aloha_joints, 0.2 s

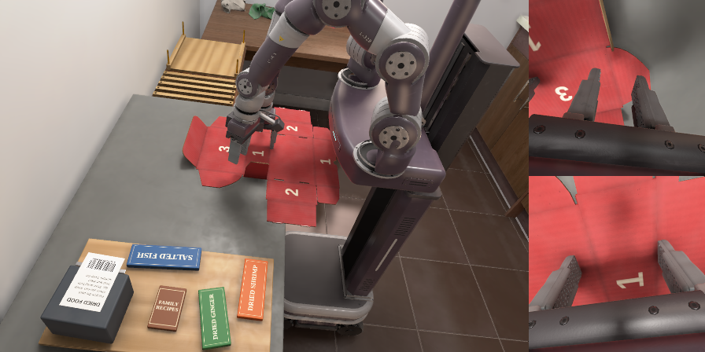R joints -27 32 28 107 -1 14 -62, 361 -39 895, 0 0 -100, -100 0 0, 94. L joints -16 16 34 103 -12 23 3, 408 107 966, 9 6 -99, 40 91 9, 40. Torso joints 763. Base. Camera 376 850 1636, -5 -71 -71, -99 -5 11
[-0.283, 0.278, 0.593, 1.801, -0.210, 0.407, 0.056, 0.43, -0.464, 0.550, 0.481, 1.869, -0.018, 0.243, -1.090, 1.00, 0.763, 0.000, 0.000, 0.000]

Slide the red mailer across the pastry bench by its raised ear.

[-0.263, 0.254, 0.634, 1.869, -0.047, 0.384, 0.211, 0.43, -0.465, 0.555, 0.483, 1.865, -0.021, 0.242, -1.084, 1.00, 0.763, 0.000, 0.000, 0.000]
